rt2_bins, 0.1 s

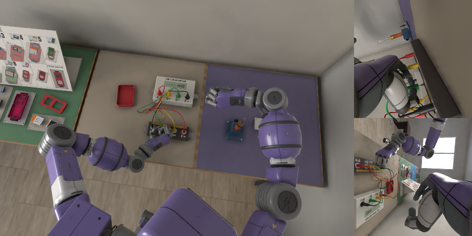R 645 64 286, 46 66 -59, -78 61 8, 10, tips 18 29 106, 17 65 108, 6 43 74, -10 40 66. L 503 213 57, 85 43 -32, -47 88 -7, 1, tips 18 -34 107, 19 -56 109, 7 -45 63, -10 -43 56. Base. Camera 247 15 1068, 29 15 -94, 46 -89 1

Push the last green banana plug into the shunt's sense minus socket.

0 128 128 128 128 128 128 229 128 128 128 128 128 128 128 128 128 128 128 128 128 128 126 128 128 128 254 128 128 128 128 129 127 128 128 128 128 128 128 128 128 128
